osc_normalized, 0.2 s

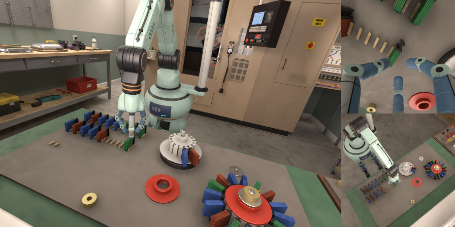R 501 70 887, -1 0 -100, -2 100 0, 32, tips 0 -24 147, 21 12 147, -20 12 147. Base. Camera 971 350 1208, -88 -26 -40, -33 94 11

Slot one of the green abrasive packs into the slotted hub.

[0.000, -0.029, -0.007, 0.005, 0.000, -0.020, 0.55, 0.000, 0.000, 0.000, 0.000, 0.000, 0.000, 0.000, 0.000, 0.000, 0.000, 0.000, 0.000]
